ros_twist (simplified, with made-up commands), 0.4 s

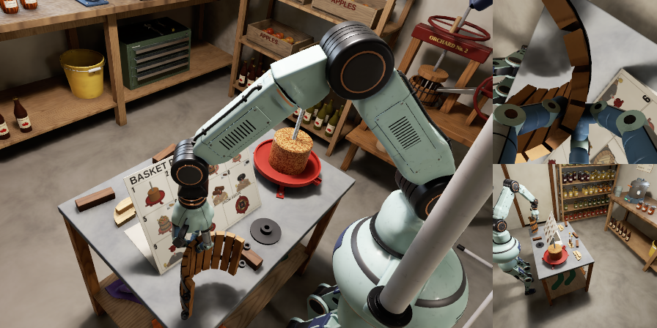R 342 367 928, -10 0 -99, 99 -1 -10, 5, tips 0 -15 146, 4 7 144, -3 8 142. Base. Camera 9 715 1634, 41 -63 -66, -75 -65 15

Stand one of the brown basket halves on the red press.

twist: {linear: {x: 0.062, y: -0.131, z: 0.169}, angular: {x: 0.00, y: 0.00, z: 0.00}}
gripper: {position: 0.034}
thumb: {thumb_x: 0.000, thumb_y: 0.000, thumb_z: 0.000}
index: {index_x: 0.000, index_y: 0.000, index_z: 0.000}
middle: {middle_x: 0.000, middle_y: 0.000, middle_z: 0.000}
cmd_vel: {linear: {x: 0.000, y: 0.000}, angular: {z: 0.000}}
